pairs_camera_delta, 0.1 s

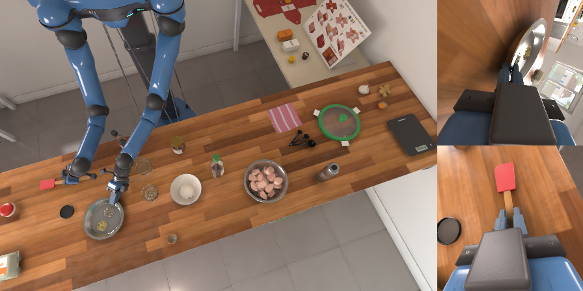R -771 176 1234, -69 38 62, -17 -91 38, 17. L -507 270 1181, -34 89 29, -28 19 -94, 9. Base. Camera 1214, -2 -38 -92

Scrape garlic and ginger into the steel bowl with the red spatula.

R: position x=+0 y=+1 z=+1 rotation rx=+0.0 ry=+0.0 rz=-0.2 grip=-17 | L: position x=+0 y=+0 z=+0 rotation rx=+0.0 ry=+0.1 rz=+0.0 grip=-9 | base forward=+0 left=+0 turn_left=+0.0
